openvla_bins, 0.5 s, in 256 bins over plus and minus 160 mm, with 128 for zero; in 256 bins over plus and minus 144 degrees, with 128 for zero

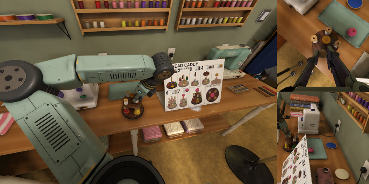R -7 33 519, -34 47 81, 63 -53 57, 23. Base. Camera 536, 0 -73 -68

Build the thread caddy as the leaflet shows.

127 133 135 128 128 128 0 128 128 128
